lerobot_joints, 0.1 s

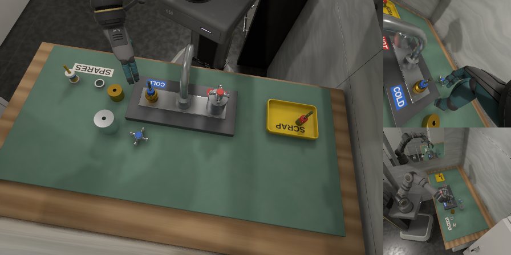R joints 126 -37 109 103 80 64 -94, 523 80 148, 2 2 -100, 68 74 3, 37, tips 13 15 105, 20 64 106, 6 65 105. Torso joints 483. Base. Camera 752 372 616, -35 -16 -92, -53 85 5
{"j1.pos": 126.5, "j2.pos": -37.4, "j3.pos": 109.5, "j4.pos": 103.1, "j5.pos": 80.4, "j6.pos": 64.2, "j7.pos": -94.3, "grip.pos": 46, "thumb_x.pos": 12.8, "thumb_y.pos": 14.7, "thumb_z.pos": 104.7, "index_x.pos": 19.7, "index_y.pos": 64.2, "index_z.pos": 105.6, "middle_x.pos": 5.8, "middle_y.pos": 64.6, "middle_z.pos": 105.5, "t1.pos": 483.0, "forward.pos": 0.0, "left.pos": 0.0, "turn_left.pos": 0.0}

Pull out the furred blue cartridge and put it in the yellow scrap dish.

{"j1.pos": 126.5, "j2.pos": -38.7, "j3.pos": 114.2, "j4.pos": 102.7, "j5.pos": 81.7, "j6.pos": 66.6, "j7.pos": -100.9, "grip.pos": 46, "thumb_x.pos": 12.8, "thumb_y.pos": 14.3, "thumb_z.pos": 104.7, "index_x.pos": 19.7, "index_y.pos": 64.4, "index_z.pos": 105.6, "middle_x.pos": 5.8, "middle_y.pos": 64.9, "middle_z.pos": 105.3, "t1.pos": 483.0, "forward.pos": -0.1, "left.pos": 0.0, "turn_left.pos": 0.0}
